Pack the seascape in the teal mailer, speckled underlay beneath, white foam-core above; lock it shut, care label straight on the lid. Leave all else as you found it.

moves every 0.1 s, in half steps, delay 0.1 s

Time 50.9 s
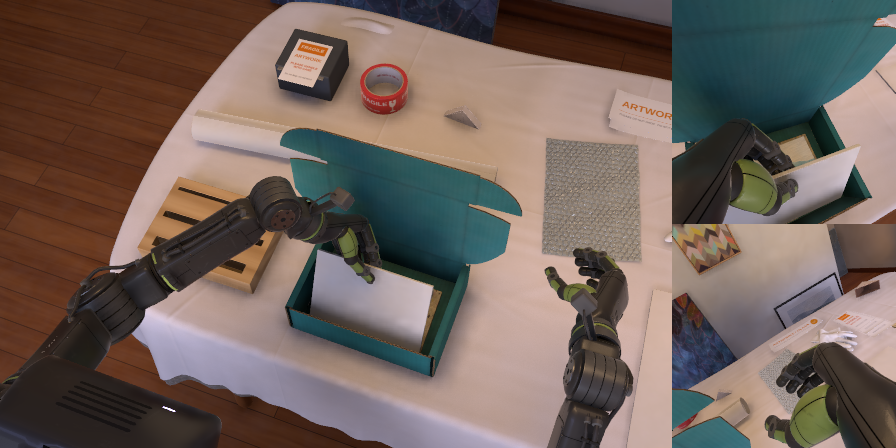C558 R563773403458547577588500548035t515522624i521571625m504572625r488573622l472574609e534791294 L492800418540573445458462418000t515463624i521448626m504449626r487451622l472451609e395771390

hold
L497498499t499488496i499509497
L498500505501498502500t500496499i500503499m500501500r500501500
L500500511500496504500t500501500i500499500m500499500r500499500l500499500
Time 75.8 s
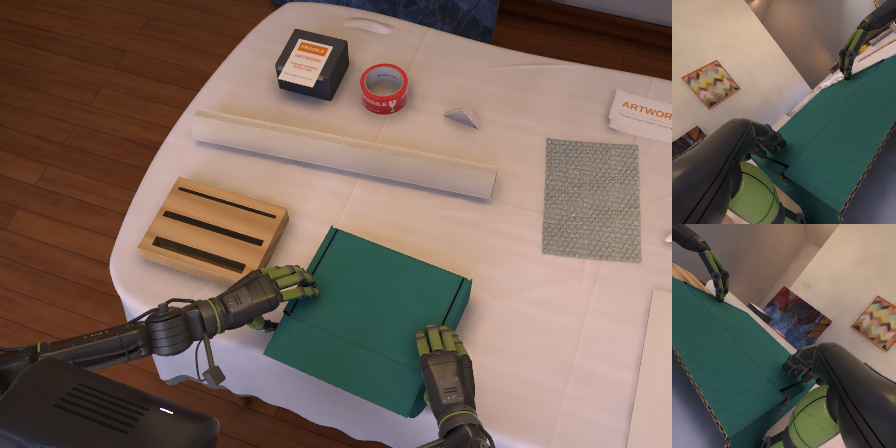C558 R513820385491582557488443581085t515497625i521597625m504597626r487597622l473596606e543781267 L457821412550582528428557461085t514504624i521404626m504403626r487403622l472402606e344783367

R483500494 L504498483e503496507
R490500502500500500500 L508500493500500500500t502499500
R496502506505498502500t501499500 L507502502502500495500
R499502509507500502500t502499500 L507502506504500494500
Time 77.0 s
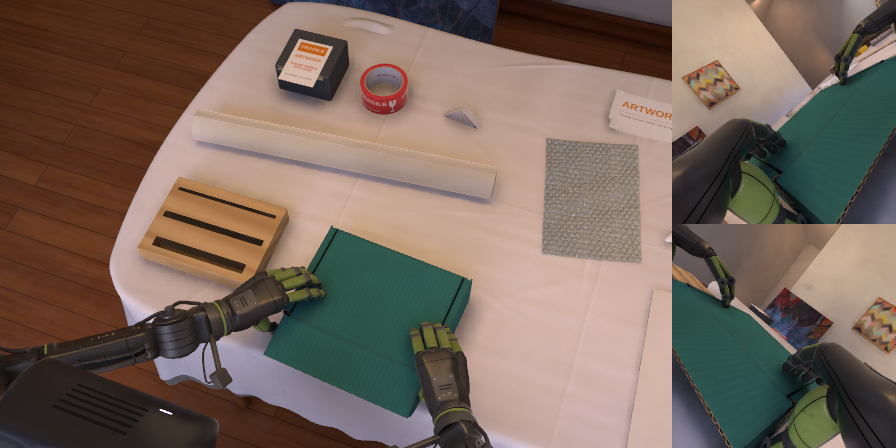C558 R512821387491581558487442580086t516496624i521597625m504597625r487597622l473596606e542783268 L459821413551581528429559461085t515503624i521403626m504403626r487403622l472402606e346785367

Lt501499501
hold
hold
hold
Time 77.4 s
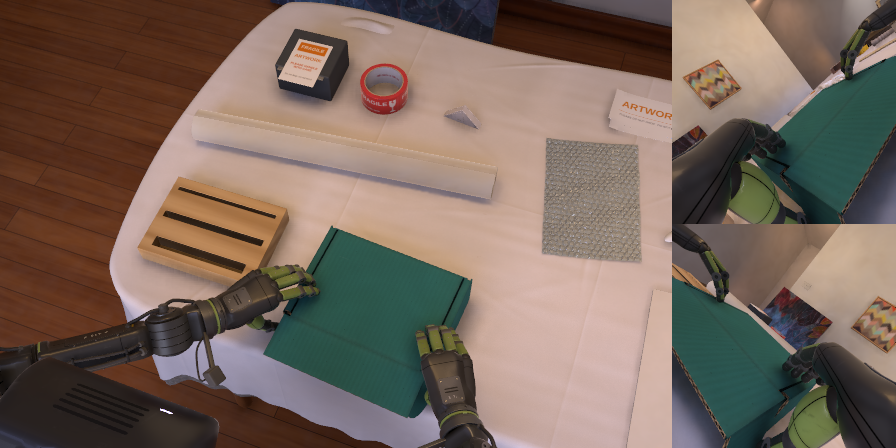C558 R514821386491581558487442580085t516497624i521597625m504597626r487597622l473596606e543782267 L457821413551581528429559461085t515503625i521403625m504403626r487403622l472402606e345784367

hold
R500492489496500500500t499500500 L491492493498500505500
R500486483489500498500 L485488489495500510500
R497484488480500497500 L493486492489500517500
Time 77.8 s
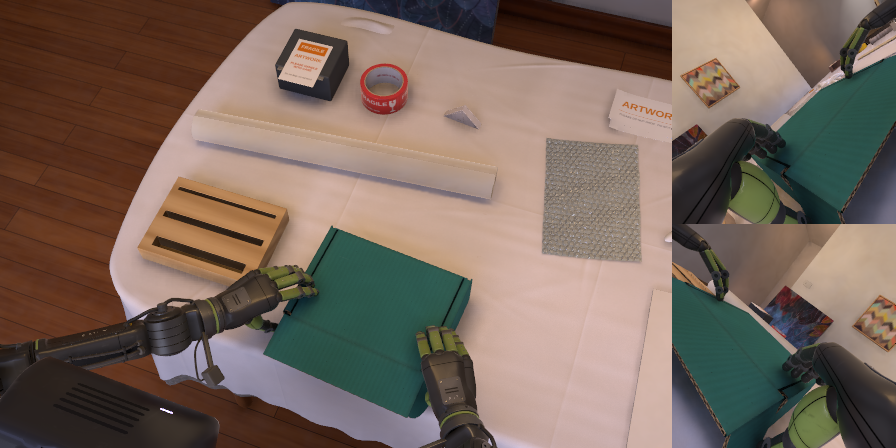C558 R514820384491583556487444582085t515497624i521597625m504597626r487597622l473596606e544781267 L456820412549583527428556460084t516502625i521403625m504403626r487403622l472402606e344783367

R496486500473500496500 L503488497486500525500t500500499
R497488508467502493500 L509486501484500530500
R497488510466502494500t501500501 L509486501482500531500
R494486507464500495500 L508486499483500533500t500501500
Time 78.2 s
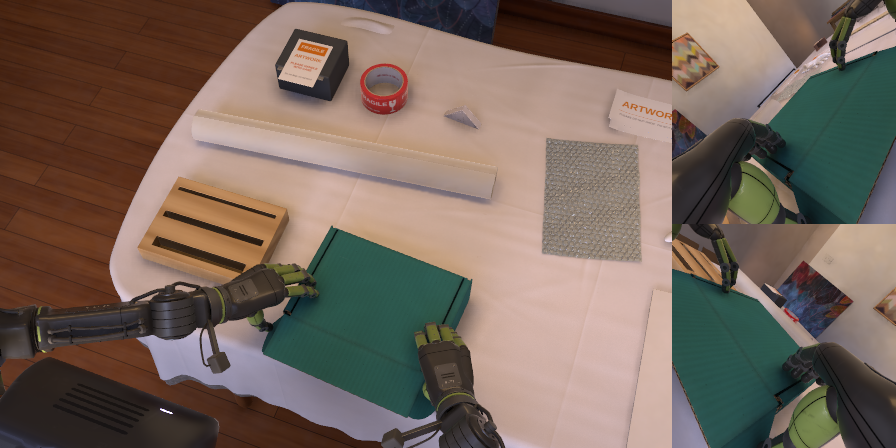C558 R513818384495593537486463592085t514497624i521597625m504596626r487597622l473596606e552772274 L456818412533593518419537455084t515502624i521404626m504403626r487403622l472402606e346772378

R493484505464502495500e515476561 L508486499483498533500
R490486506466510496500m500501500e503492563 L512484497481492529500e549464543
R485486510469516497500t500500499 L515484494482484526500m500501500
R480488510474522499500 L518486491485478523500
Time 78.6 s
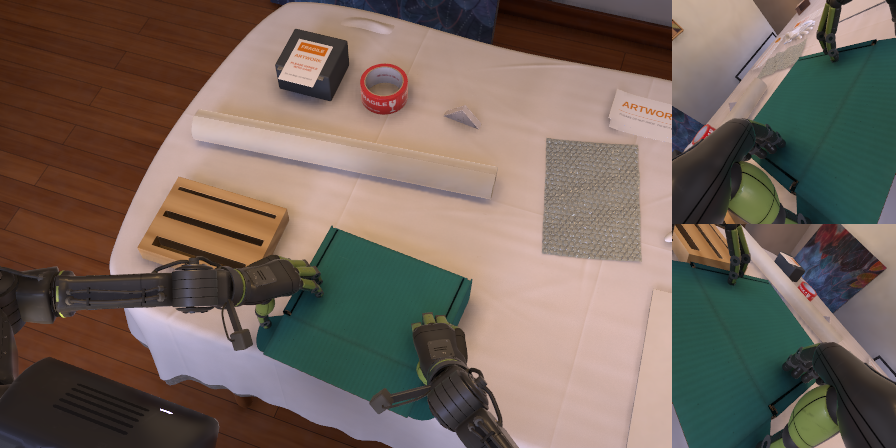C558 R512815385499599512489488599085t515497625i521597625m503597625r487597622l473596606e555767287 L458815411511599506416512448085t515503624i520404626m504403625r487403622l472402606e355763389

R480492510480526499500 L519490488489474517500
R477496507489530500500m501500500 L520496486495470508500
R474500504497532499500 L519500484498468501500
R478506500510526498500m501501501 L513506484506476493500
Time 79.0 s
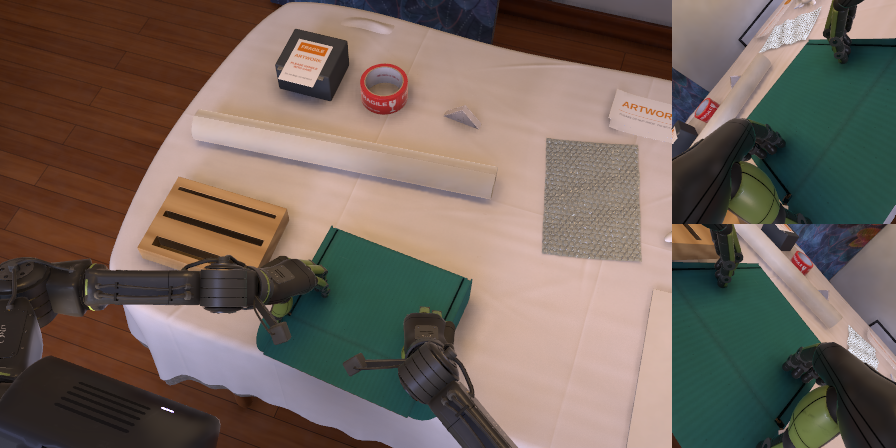C558 R508813386500600501509499600085t515497624i521597625m503597625r487597622l473597606e551771298 L462813408500600500428500431085t515503624i520404626m504404625r487403622l472402606e366763393

R487512499518514497500m501500501 L504510488514488486500
R492512497520506496500 L499510492516496485500
R494510496516500498500t501500501 L498510494513498489500
R497508499510498498500 L499506498508500493500
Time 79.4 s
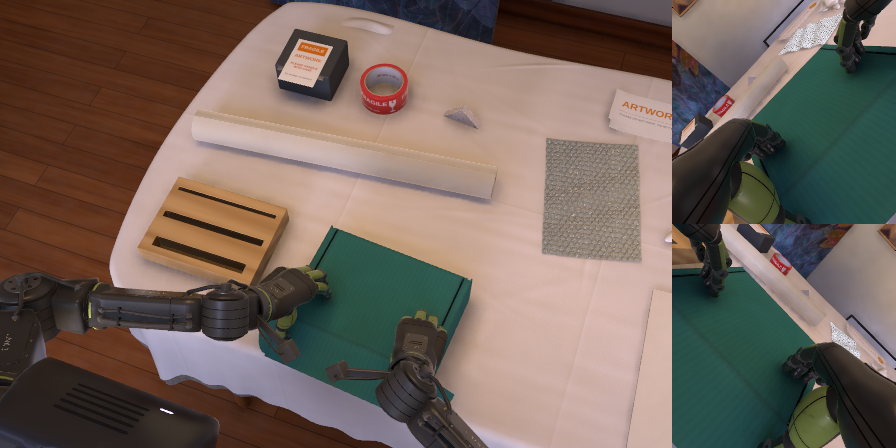C558 R505814387503599512519487597086t513497624i521597625m504597626r487597622l473597606e548776297 L463815407508599510435513425085t514503624i520404626m504403625r487403622l472402606e367769390

Rm501500500
Rt503501500
R499504498 Lt502499501m500499500
L497502499
R499504498503500501500t503501500 Lt503499501
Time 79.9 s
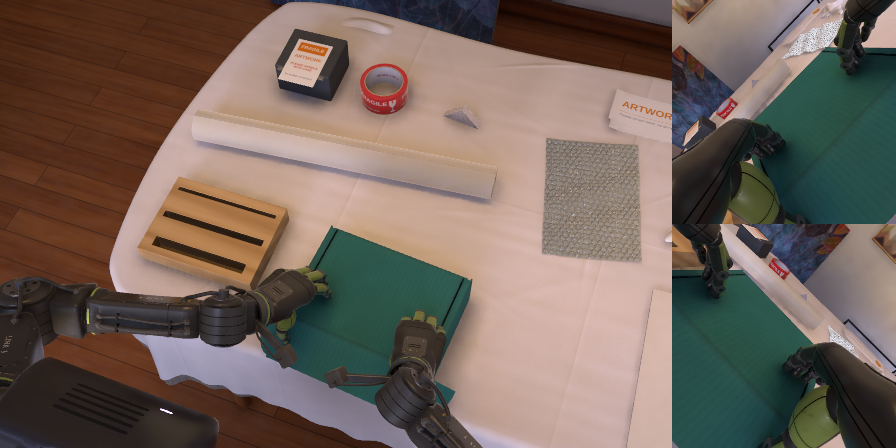C558 R505815387504599515518485597086t514496624i521597625m505597625r487597622l473597606e548777295 L463815407510599512435515425085t514504624i520404626m504403625r487403622l472402606e366770389

Rt504501501m500499500
R501498502488502503500m499499500 L501496502492500507500e513484512
R501492504474500506500t504502501 L501490504481502516500
R509492501478488504500 L495490508482514515500m500501500
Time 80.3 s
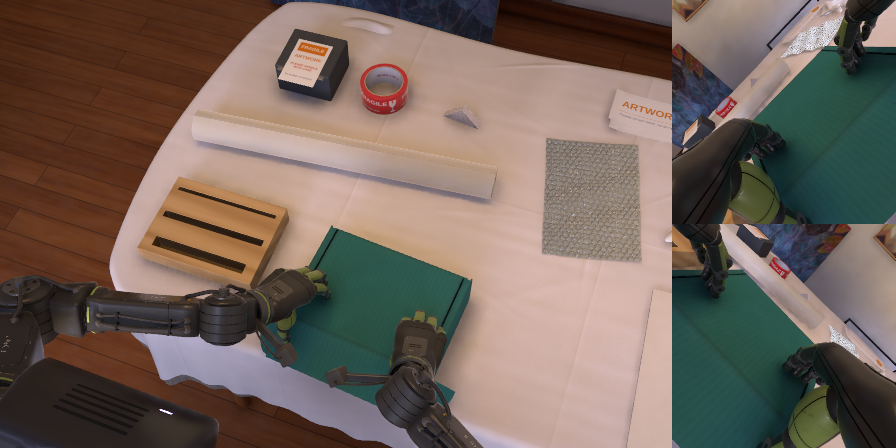C558 R505814387503599512519488597086t515496625i521597625m505598625r487597622l473597606e548777297 L463815407508599509435512425085t514503625i520404626m504402625r487403622l472402606e367769390

R517496495487476501500 L485494512491524510500t502500499
R524498491496470500500t498500500 L477498513499530503500t499500500
R528502489503468501500m499498501 L475502514503532497500
R523508489516472502500 L477506511509528486500t498500500
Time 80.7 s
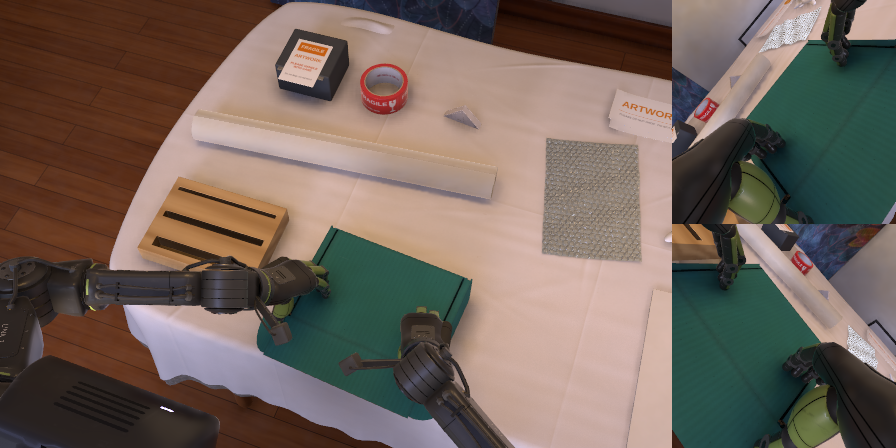C558 R508813386501600501504499600085t517498625i521597625m505598625r487597622l473597606e551771298 L461813409500600500424501435085t517503625i520404626m505403625r487403622l472402606e365763393

R519514488527478502500 L479512506515522477500m499501501
R516516485531484503500 L481514501517516472500
R514516486534490504500m499498500 L483514500518510469500m499502501
R508514488536494505500m499497500 L487512499518504469500
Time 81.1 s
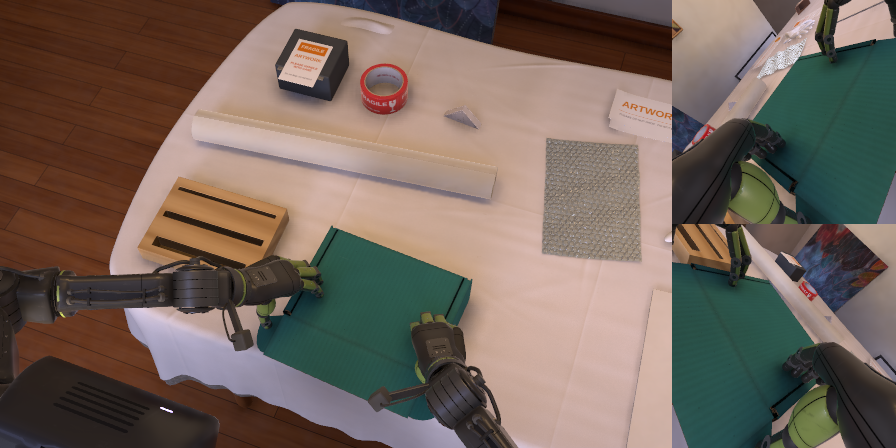C558 R512815385498598517487483598085t515497625i521597625m504598626r487597622l473597606e555768286 L457816411516598509415518450085t515503625i520404626m504402625r487403622l472402606e353764388

R506512489536498505500 L489510498517502467500m500502500
R505510490536500505500m500499500 L490510497517500467500m500500499
R503510490534498504500t500499500m501501500 L489510498516500470500
R501508491527498504500t500499499 L490508497512500476500t501501500
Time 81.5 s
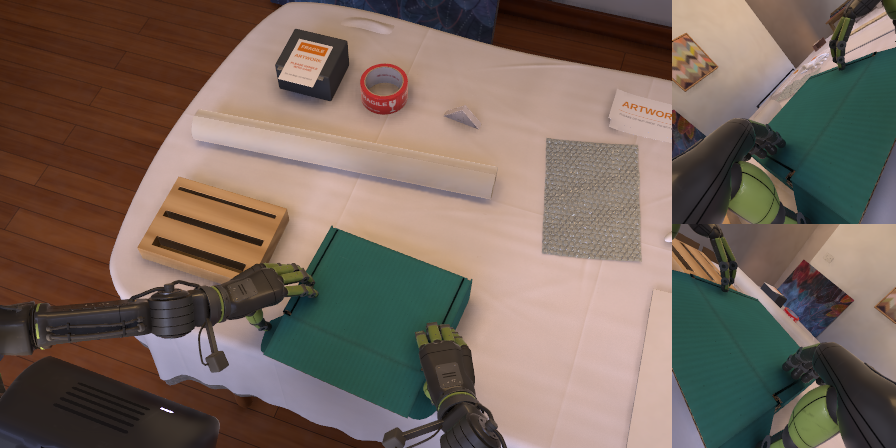C558 R514818384493590542486457589084t515497625i521597625m503595626r487597622l473597606e552771273 L456818411538590521421543456084t515503625i520404626m503404626r487403622l472402606e344772378

R502506493520500503500 L493506498511500483500
Rt500500499m500501500
R501500497
hold
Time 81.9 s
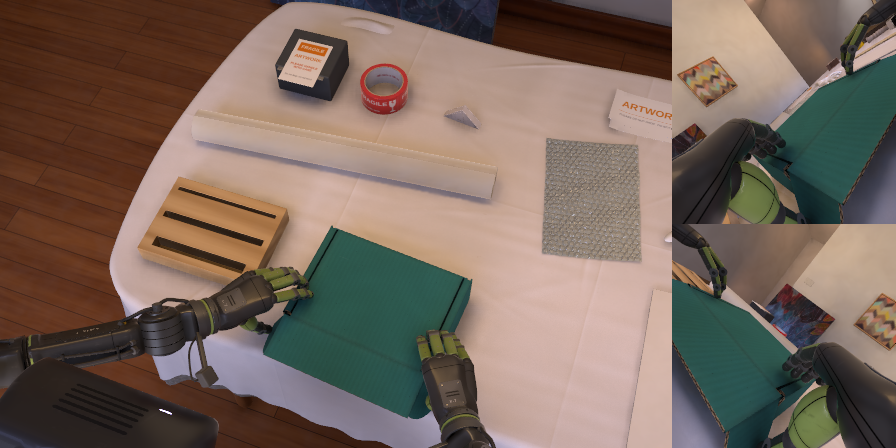C558 R514819383491583555487444582085t515497624i521597625m504596626r487597622l473597606e546778266 L454819411549583527427556460085t515504625i520404626m503404625r487403622l472402606e342780369

L500498500499500498500t500499500
L499498498
hold
Rt500500501 L501498497
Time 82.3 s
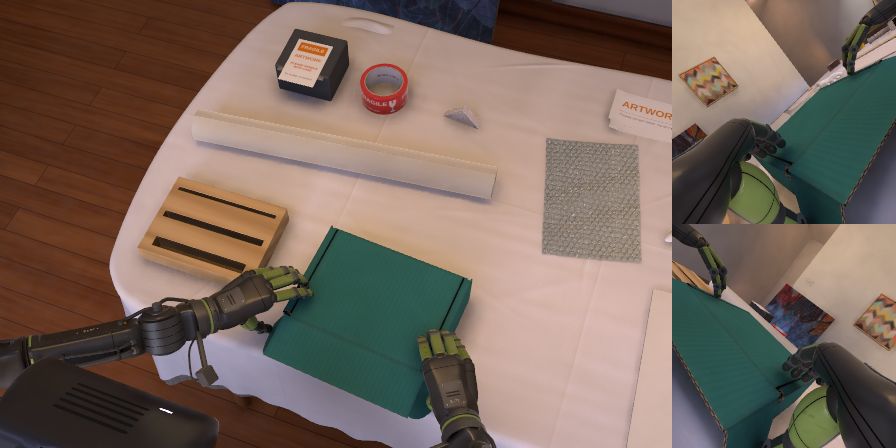C558 R514819383491583555487444582086t515496624i521597625m504597626r487597622l473597606e546778266 L454819412549583527428556460085t515504624i520404626m503404625r487403622l472402606e342780368

R496496501493500498500 L504496499497500508500
R495492504484500498500 L506492500492500514500t501499500
R497488508475500497500 L507488502489500521500
R497488508470500495500t501501500e542448559 L507488502485500527500
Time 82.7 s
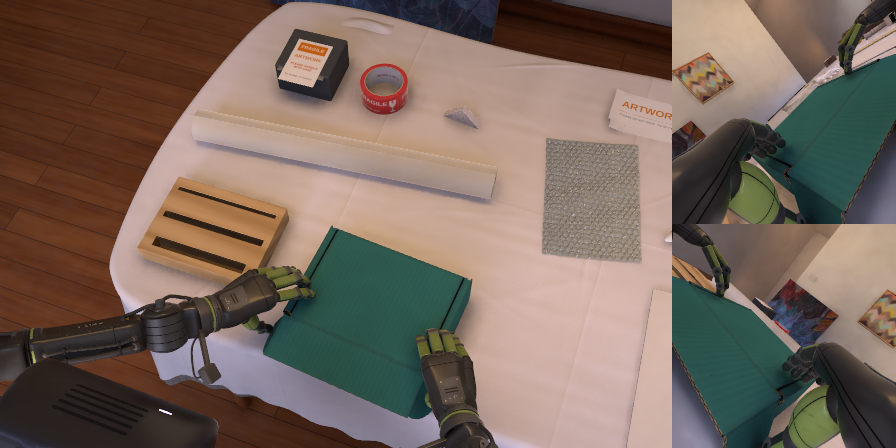C558 R514819383492586550487449585086t514496624i521597625m504597626r487597622l473597606e549775269 L455819411545586525425552459085t515504624i520404626m503404625r487403622l472402606e343777372

R495486508466502494500 L507486502483500533500t501499500
R494486507466502494500 L508486499483498533500e538442560
R491484505466504496500 L510486498484496530500t500501500
R490486506466508496500 L513484495483492528500t500501500
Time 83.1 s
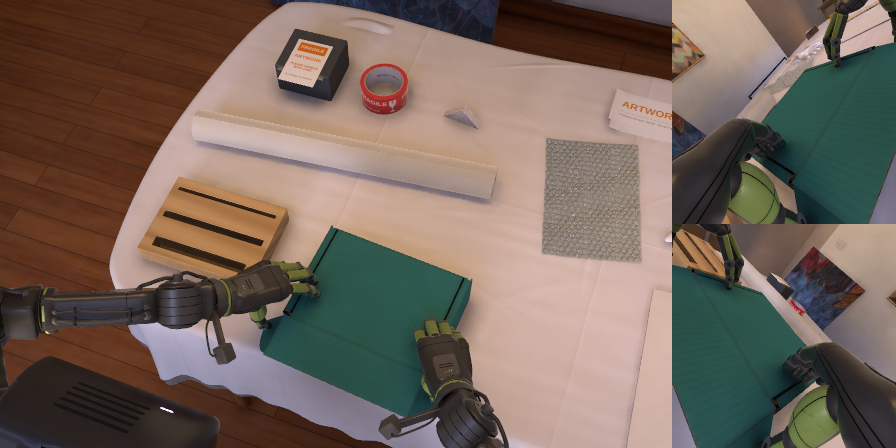C558 R513817384496596528485472595085t515497624i521597625m504597625r487597622l473597606e556766281 L456817412525596514416528453084t515503624i520404626m503403625r487403622l472402606e349765386

R485486510467512498500 L513484495483488528500
R483486511470518499500 L517484493484482525500m501500501
R480492508480524499500 L518490491487476516500
R477498507489530500500 L518494486494470507500m501499501
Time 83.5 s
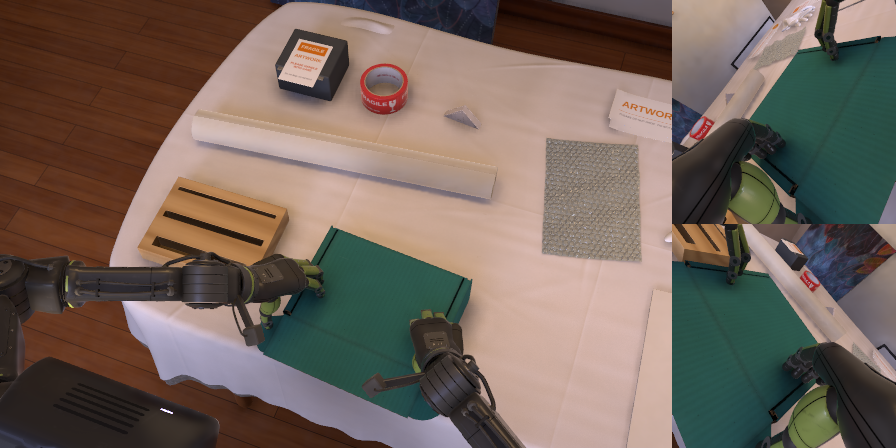C558 R511814385499600505494495600085t515497624i521597625m503596625r487597622l473597606e555766294 L459814410504600503418505443085t515504624i520404626m503404625r487403622l472402606e360760393

R474502504497532499500m501501500 L517500483499468503500
R475504503504530499500 L517504483503470497500
R485510500516518498500 L508510488513482489500m501500500e507522491
R492514495526506496500 L502514493519494482500
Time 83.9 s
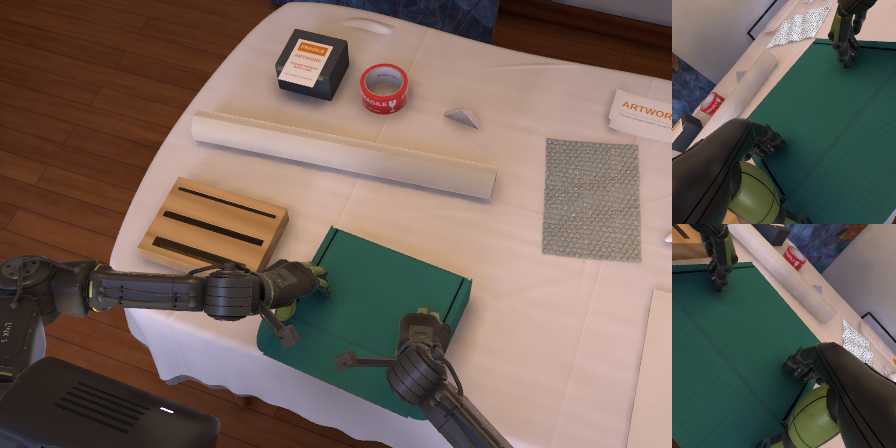C558 R506813387501600502516498599085t515497624i521597625m503597625r487597622l473597606e550772301 L463813407502600502432502426085t515504624i520404626m504403626r487403622l472402606e368764393

R497514493524500495500m501500501 L496512495518500485500
R498510494517500495500e501506476 L496510495513502489500
R499508498510500498500 L499508498508502493500t500499500
hold
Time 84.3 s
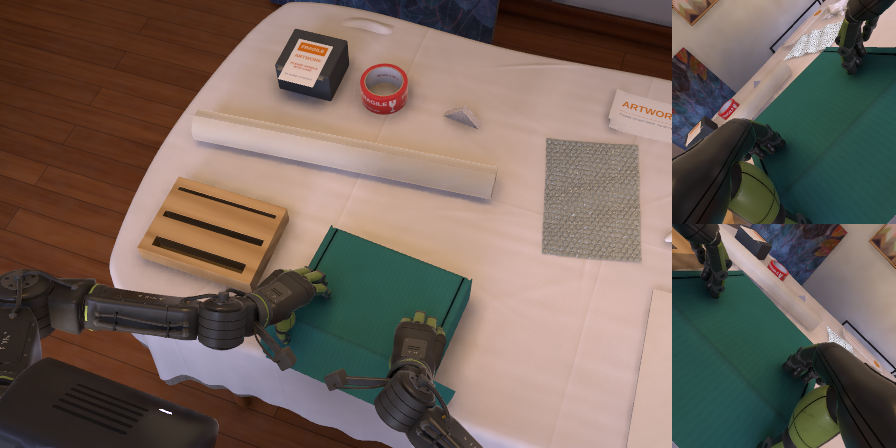C558 R505815386504598517519482597085t514497624i521597625m505597626r487597622l473597606e549775295 L463815407512598514436518426086t515504624i520404626m504403625r487403622l472402606e365768390

Rm499500500
hold
L497502499m499500500
Rt502499500 L497502499500500500500t502499501
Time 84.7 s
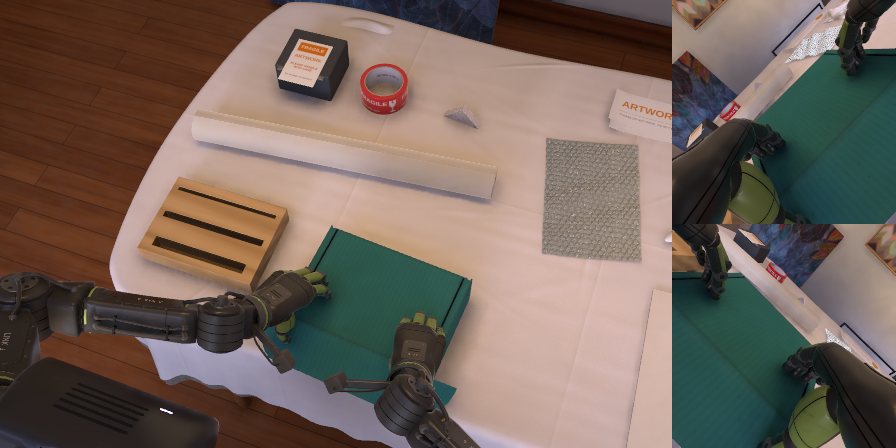C558 R505815387504598519519481596085t514497624i521597625m504597626r487597622l473597606e549775295 L463816407513598515436520426085t514504624i520404626m505403625r487403622l472402606e365768390

R499500498494500502500t503499500m500499499 L498498501495500504500
R500496500486500503500 L501494502488500509500
R501492504478500504500 L501490504482500515500m500501500
R504490505474498504500 L500488504479504519500
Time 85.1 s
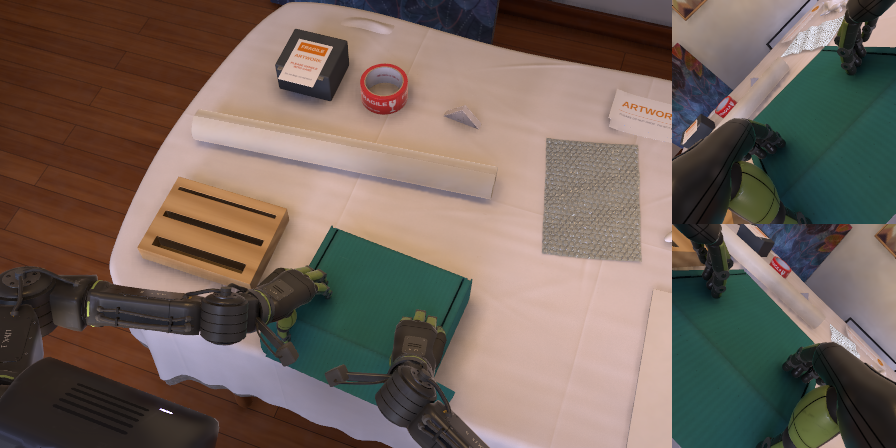C558 R505815387502599511519489598086t515497624i521597625m504598624r487597622l473597606e550774297 L463815407508599509435512425085t515503625i520404626m504403625r487403622l472402606e366767391

R511492500480486504500m500499501 L490492508486516514500
R521496494492474501500t499500500m500499501 L481496512495528504500
R526500490502468499500 L477500513501532497500t499500499
R526504490509470501500t499501500m499499501 L477502513506530493500m500502500
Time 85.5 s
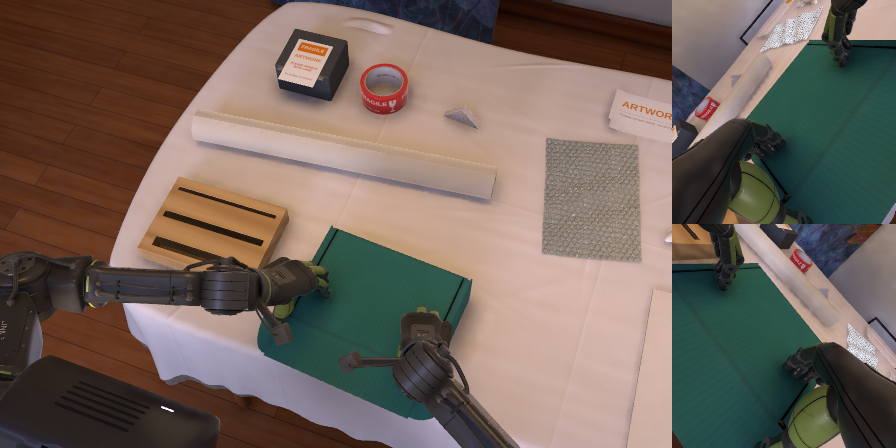C558 R508813386500600500505500600086t516496624i521597625m505597625r487597622l473597606e552770300 L461813409501600500424501434085t516503625i520404626m504402625r487403622l472402606e367761394

R522508489518474502500 L478508511509526486500
R518514486527480502500 L481512505513520478500t500501500
R514514486531486503500 L481514501517514472500
R512514487534490504500m499498501 L485514500519508471500m499500501
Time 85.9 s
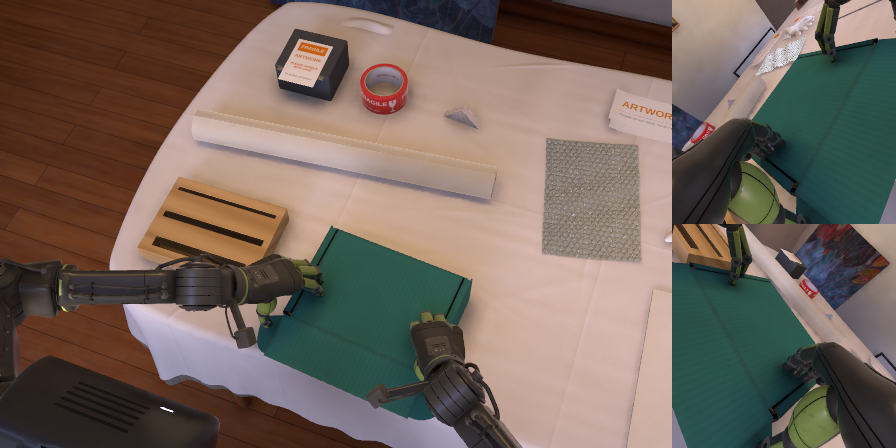C558 R512815385498599516488484598086t516497624i521597625m504598625r487597622l473597606e556765289 L457815411514599508415516449085t515503624i520404626m504403625r487403622l472402606e356760391

R506512489534494504500 L487512499516504470500
R505510490534498506500 L489510498515502468500
R503508490534500506500 L490508497517500467500
R502508489534500504500m501501499 L490508497516500470500
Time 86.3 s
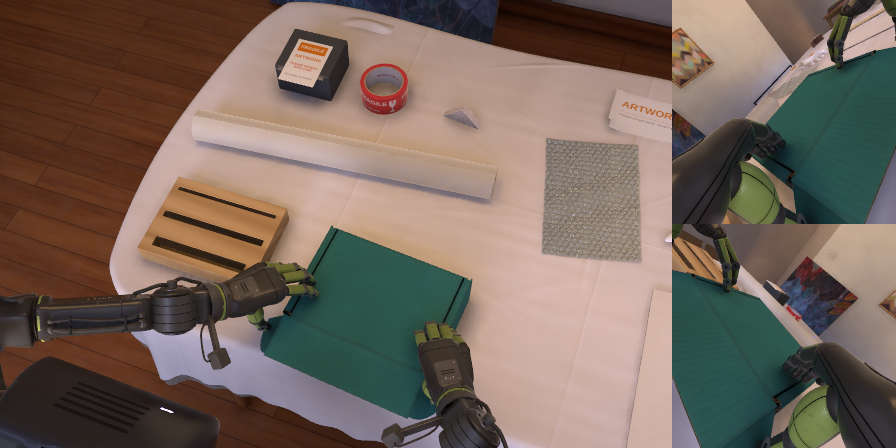C558 R513818384493592540486460591085t515497624i521597625m503596626r487597622l473597606e555767277 L456818412536592519420540456085t515504624i520404626m504403626r487403622l472402606e346768382

R501506491527500502500 L490506497513500478500
R502506493518500502500 L493504498509498484500t500499500
R501502497511500502500 L497504499505498490500m500500499
Rt500499500 L498502501
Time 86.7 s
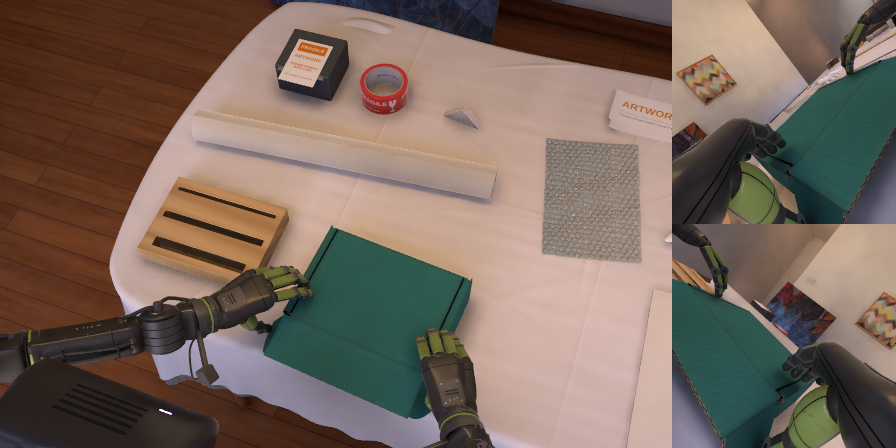C558 R514819383492583555487445582085t515497624i521597625m504597625r487597622l473597606e548776267 L454819411549583527427555459085t515503624i520404626m504403626r487403622l472402606e342778370

L500498500502500499500
L500498500
hold
Rt500501500
R494502500497500499500 L507500495
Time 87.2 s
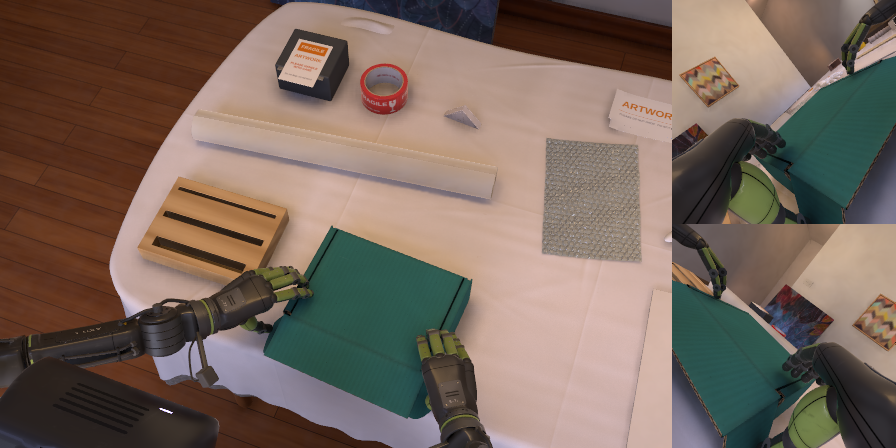C558 R514819383491583556487444582086t515496624i521597625m504597625r487597622l473597606e547777266 L454819412549583527428556460085t515503624i520404626m504403625r487403622l472402606e342780369

R488504503 L513504490499500503500
R486504503497500499500 L515506488497500503500e511498513
R486504501496500500500 L512502487497500503500
R485500500494500500500 L508500486498500505500
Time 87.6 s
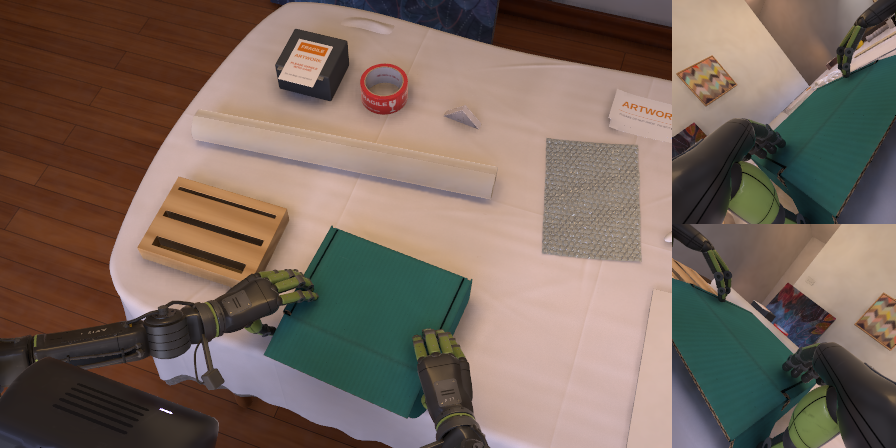C558 R512820383492584554487445583085t514497624i521597625m504597625r487597622l473597606e547778267 L457820410548584527427555459084t514503624i520404626m504403625r487403622l472402606e343780370

R488496496494500500500 L504496488498500505500t502500501
R496498500500500500500 L503498497500500500500
R501502504506500500500 L502502506502500495500i501500500
R500502506509500501500t502500500 L502504506503500492500t503500500
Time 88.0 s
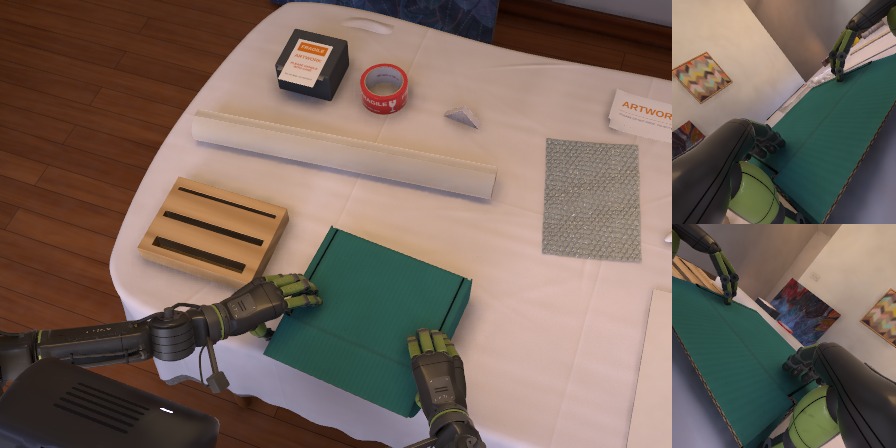C558 R510820383492585552487448584086t514497624i521597625m504597625r487597622l473597606e547777269 L458820409546585526426553459085t514504625i520403625m504403625r487403622l472402606e345779372

R501502508507500502500t502500501 L504502505
R499504509504500500500t502501501 L508502505502500495500
R498502511504500500500 L508502505t501499500
R497500510 L508502505501500497500
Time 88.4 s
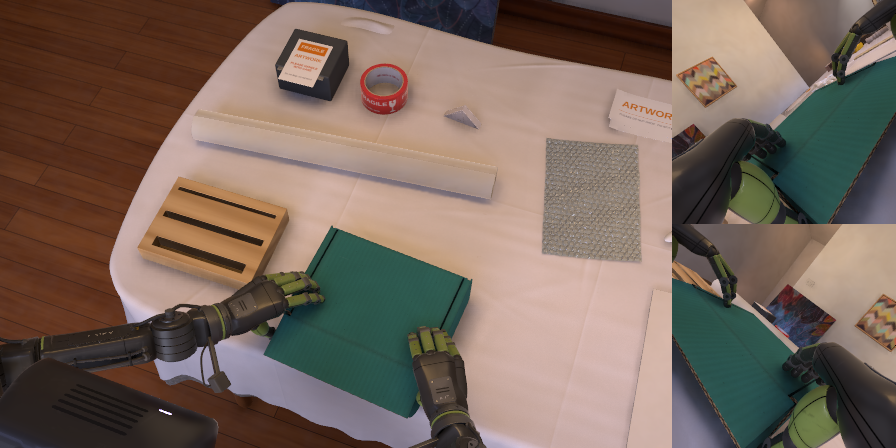C558 R511821385491583556487444582087t515495624i521597625m504597625r487597622l473597606e545780269 L459821410550582527428557460087t516505624i521403625m504403625r487403622l472402606e346782369

R499500509503500501500t502503501i500500501 L508500505503500497500t501497501
R505500507503500501500t502503501i500499501 L503500507t502496501m501500501
R510498503m499500500 L497500510t502494501
R514496497t502503500i500499500 L488496509i499500500
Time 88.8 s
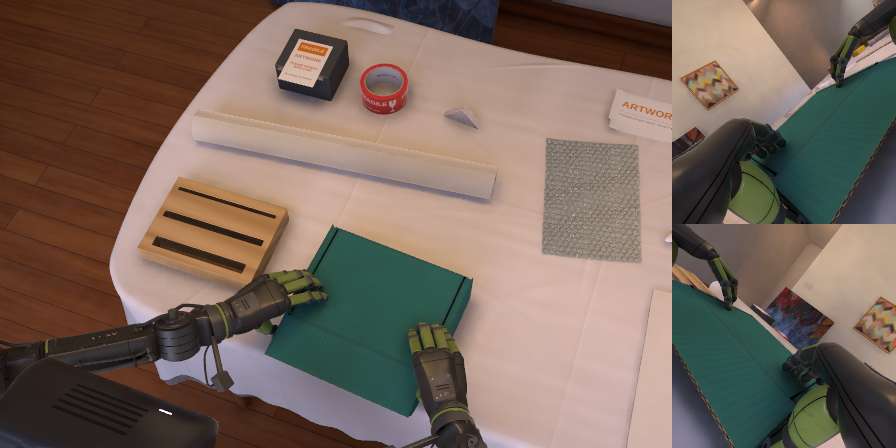C558 R511821387491581557487442580088t515494624i521598626m504597625r487597622l473597606e544782269 L460821411551581528429558461088t515506624i521403625m504403625r487403622l472402606e347783369

R515494490 L481494507t501495500
R511496489t500502499 L484496504
Rt499500500m501500500 Lt499501500
Lt499503500
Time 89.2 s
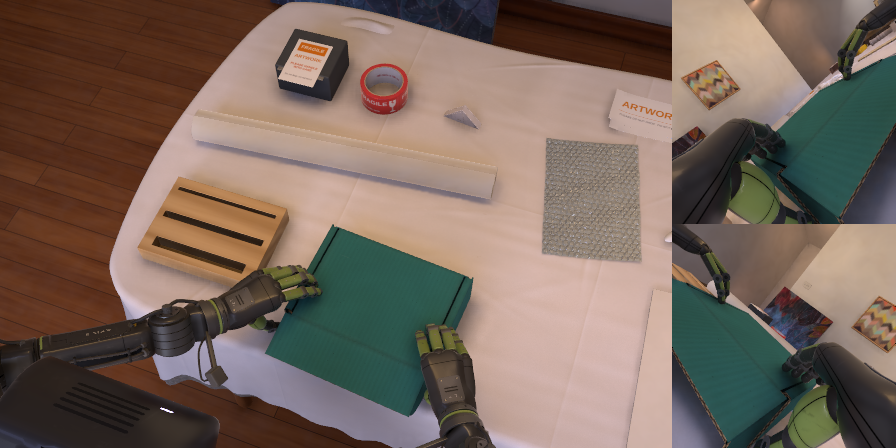C558 R514820386491581557487442580084t517498625i521596626m503597625r487597622l473597606e545780268 L458821413551581528429559461082t516500625i520403625m505403626r487403622l472402606e345782369

Rt499499500 Li501500500
R497496499t499495500i500504500m500504500r500504500l499504498 L499496498t499505500i501496500m499496500r500496500l500497499
R497494499493500498500 L499494498496500506500
R498490501484500498500i500503500 L502490499492500514500
R497486503477500496500 L503486501487500522500
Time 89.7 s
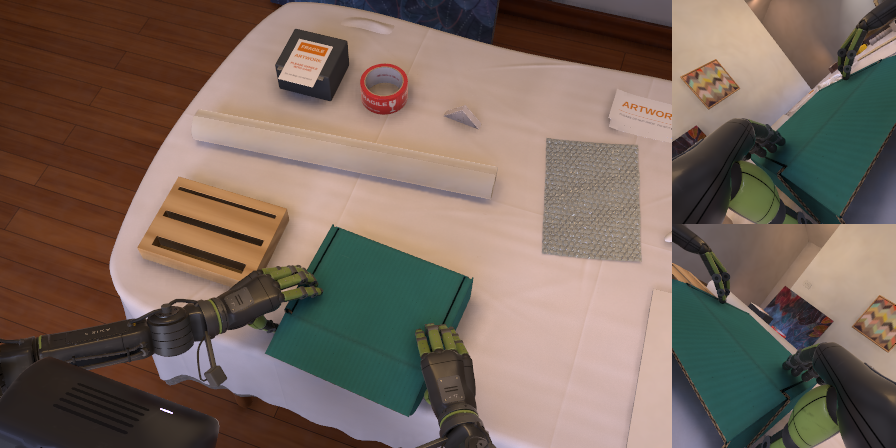C558 R514820386491583556487443581092t515493625i521600626m504600625r487600622l472598606e546779269 L458821413550582527428557460092t515506625i521399625m504400626r487399622l472401605e345781370

R499484503468502495500 L502484499484500530500
R499482503464502495500 L502482499483500533500
R499484503463502493500l500502499e530448561 L501482497483500533500
R495484504464504495500 L506482498482496531500
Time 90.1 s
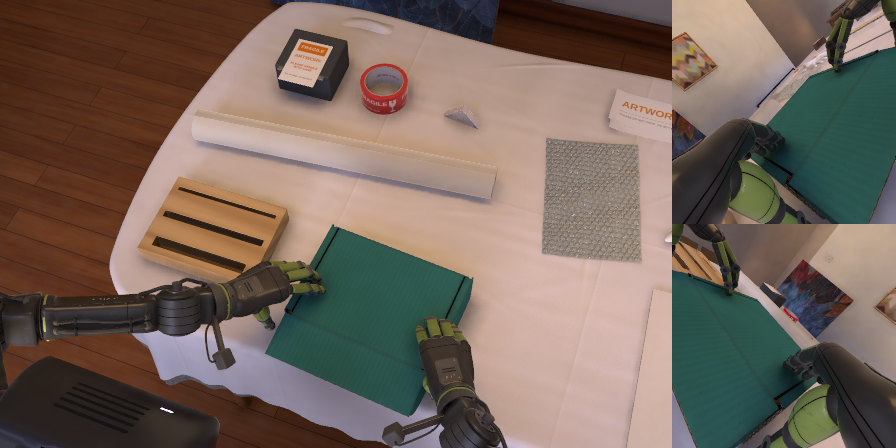C558 R514818386494593536486463592094t515492624i521601626m504601625r487601622l472599605e555767279 L458818413532593518419537455093t515507625i521399625m504399626r487399622l472401605e348767384

R492480507464508497500 L510482498482492531500
R487482511467512498500 L514482499481486529500
R486484514471518496500 L519484499482482526500
R482492515480526499500 L522492496489474517500
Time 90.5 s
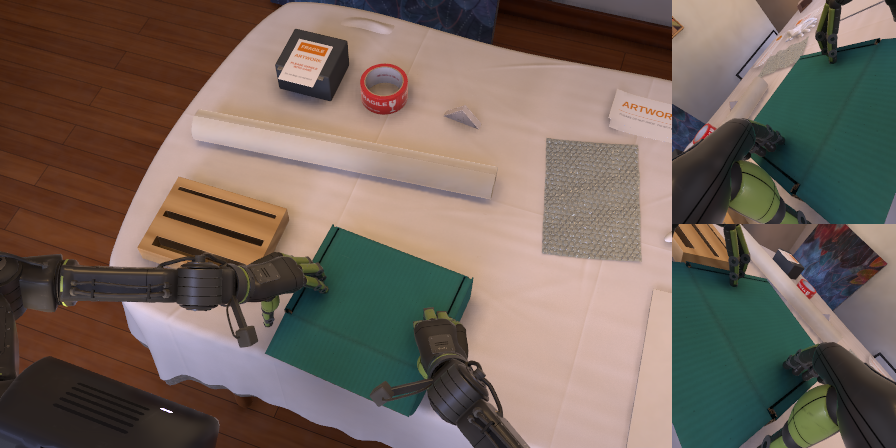C558 R512815387499599511491489599093t515492624i521601626m504601625r487601622l472600605e557762292 L459815412510599506416512447093t515507625i521399625m504399626r487399622l472401605e358757393

R478500515494532500500 L525500492496468506500m501499500e546512508
R478508511504532499500m500501501 L522508489503468497500e534524500
R481516507512528497500 L517516489509474490500
R488526503522516496500 L510526492517484483500m501497500
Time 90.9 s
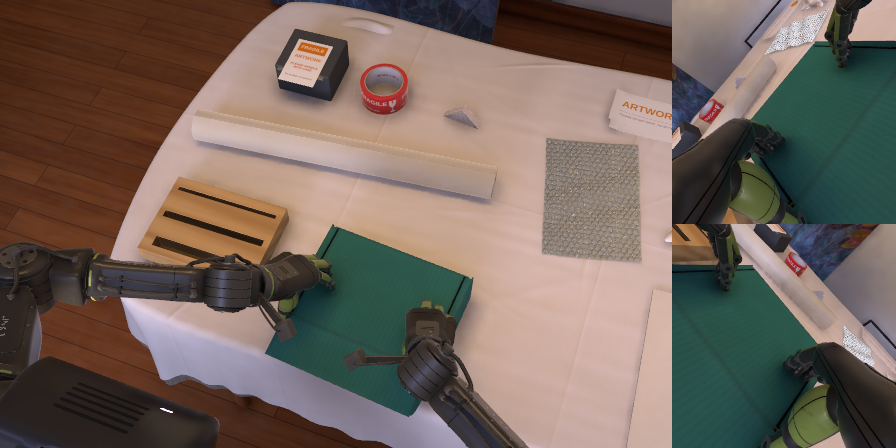C558 R509814389501600505512495599093t515492624i521601626m504599625r487601622l472600605e553768301 L464814411503600504429505430092t515507625i521399625m504401625r487399622l472401605e368758396

R495536498530504495500m501504501 L502534495522494479500
R497540497535500495500t504502501 L498538494525500475500t505498501
R499540496535500495500t505503501e486532452 L499540496527500475500t507497501
R500540500536498492500t505505501m501501500e482532453 L500538500527500475500
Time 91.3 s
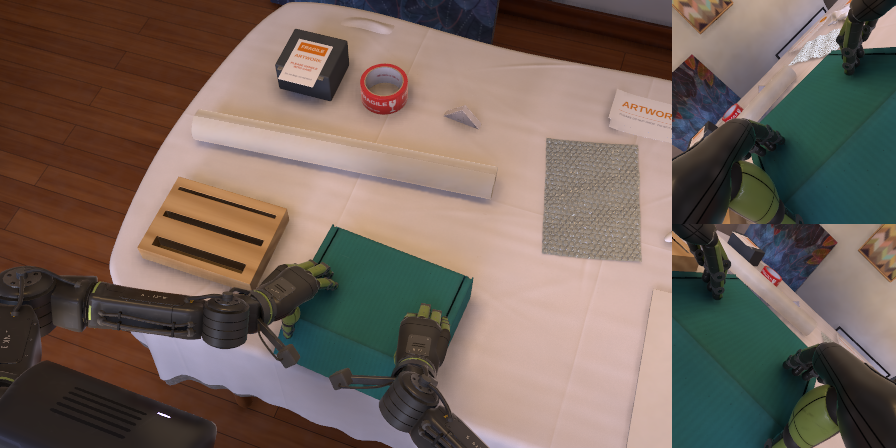C558 R507817390506596526519473594096t512489623i521601626m504602625r487601622l472600605e550774295 L465817411517596520437526427096t512510623i521399625m504398625r487399622l472401605e366768391

R501540502536498492500t503504501i500498500r500495500l500497501e476536456 L501538504527502475500t505494501
R501536504532498494500t501504501m500498500 L503534503525502477500t504494502i500502501m500503501
R501532504530498495500i500497501 L503532503524500480500t502493502e492542462
R502528506524498495500t500503501r501500500 L504528505519500484500t501493502i500504501m500505501
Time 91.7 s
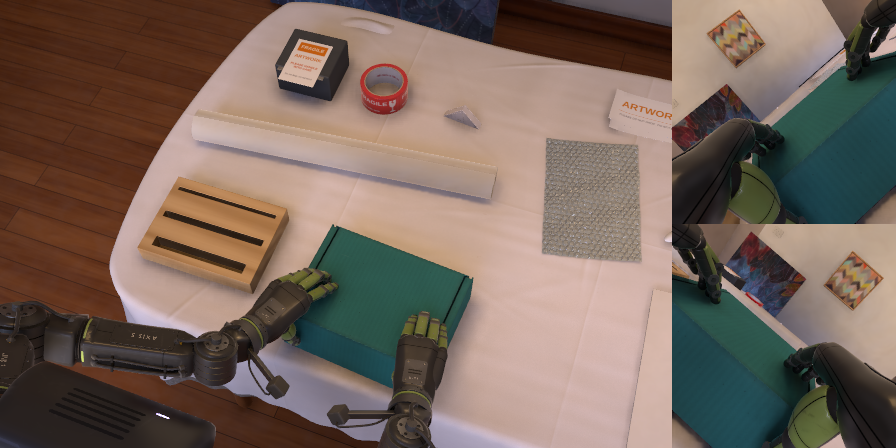C558 R507821391511586551517448584096t516488623i521603625m504604625r487599622l473595607e546781286 L466822411534586539444552435096t517510623i521396625m504395625r487399622l472401605e361778382

R502526506518498497500 L504524505515502488500t500493502i500505501
R502522506516498496500t500502501i500497501r500499500 L503522507511502489500t498493502i500502501m500502501l500501501
R502522506512498497500t499503501 L503520507510502492500t498495501
R502518506506498498500i500496501 L502518506507502495500
